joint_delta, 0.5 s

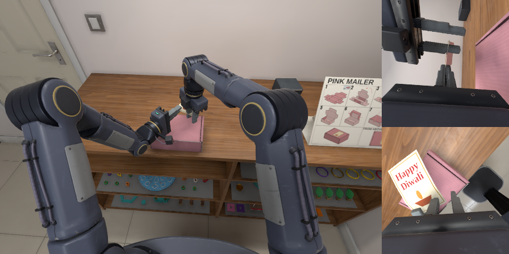R joints -31 57 -8 53 -9 77 79, 575 38 160, 1 5 -100, -76 -65 -4, 25. L joints 2 44 -5 112 -44 -63 -87, 605 95 175, 82 -57 1, 1 0 -100, 0. Torso joints 552. Base. Camera 53 7 684, 67 5 -74, 7 -100 0

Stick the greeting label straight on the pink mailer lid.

R533501523482469510341499 L506489492521517494489499 B500500500
